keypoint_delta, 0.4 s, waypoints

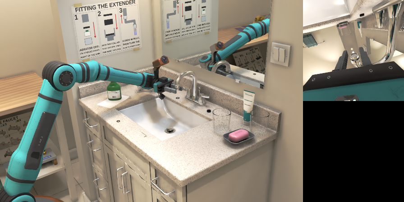R 96 631 1542, 70 0 -72, 72 0 70, 36. Base. Camera 733, -2 41 91, 100 6 0

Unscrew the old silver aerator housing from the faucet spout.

R474496458575500569536501595 B500500500
